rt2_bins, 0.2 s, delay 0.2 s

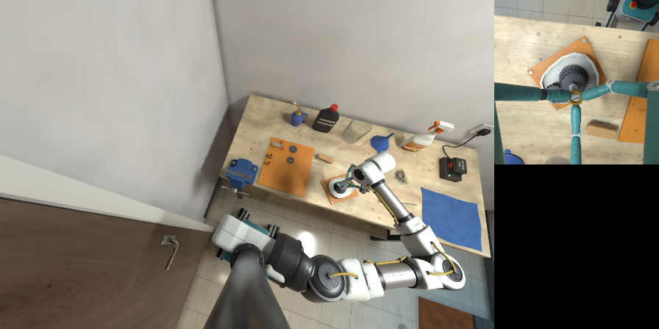R 502 -314 114, 0 0 -100, 25 97 0, 17, tips 0 -15 166, 12 7 167, -14 7 167. Base. Camera 24 14 1097, 32 17 -93, 46 -89 -1

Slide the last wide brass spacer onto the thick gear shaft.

0 128 128 128 128 128 128 252 128 128 128 128 128 128 128 128 128 128 128 128
